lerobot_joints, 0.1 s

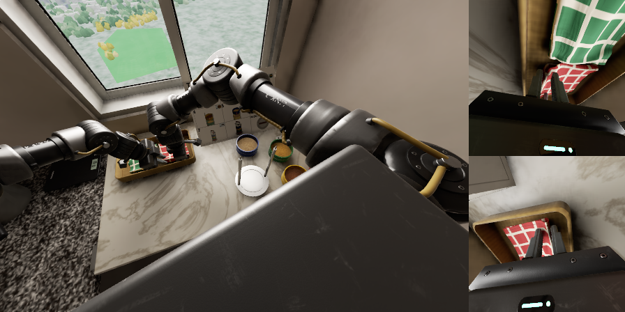R joints 88 -4 -120 74 -61 -7 91, 578 -27 29, 22 -4 -97, -95 19 -22, 18. L joints 84 17 -114 81 -42 0 51, 594 64 36, 14 -36 -92, 96 -19 22, 18. Torso joints 849. Base. Camera 111 -35 646, 47 -27 -84, -50 -87 0
{"right_j1.pos": 87.9, "right_j2.pos": -4.0, "right_j3.pos": -120.2, "right_j4.pos": 73.5, "right_j5.pos": -60.6, "right_j6.pos": -6.9, "right_j7.pos": 91.2, "right_grip.pos": 16, "left_j1.pos": 84.5, "left_j2.pos": 16.8, "left_j3.pos": -113.7, "left_j4.pos": 80.7, "left_j5.pos": -41.7, "left_j6.pos": 0.2, "left_j7.pos": 51.0, "left_grip.pos": 17, "t1.pos": 849.3, "forward.pos": 0.0, "left.pos": 0.0, "turn_left.pos": 0.0}

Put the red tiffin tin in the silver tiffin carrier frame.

{"right_j1.pos": 89.4, "right_j2.pos": -3.4, "right_j3.pos": -119.0, "right_j4.pos": 76.1, "right_j5.pos": -62.1, "right_j6.pos": -7.0, "right_j7.pos": 92.7, "right_grip.pos": 16, "left_j1.pos": 88.9, "left_j2.pos": 18.8, "left_j3.pos": -112.2, "left_j4.pos": 87.7, "left_j5.pos": -47.3, "left_j6.pos": -0.6, "left_j7.pos": 56.0, "left_grip.pos": 17, "t1.pos": 849.6, "forward.pos": 0.0, "left.pos": 0.0, "turn_left.pos": 0.0}
